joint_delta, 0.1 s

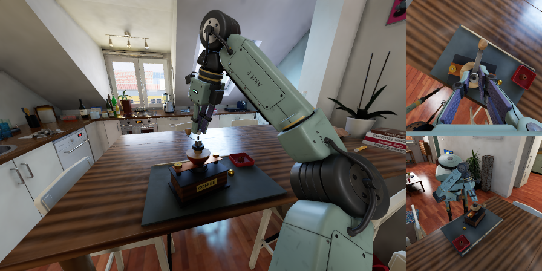R joints 35 120 -44 79 -66 115 6, 654 131 235, 22 28 -93, 85 -52 5, 18. Torso joints 599. Base. Head 13 19. Camera 247 21 352, 92 21 -32, 22 -97 0

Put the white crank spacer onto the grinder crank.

R500497498504502500503497 B500500500
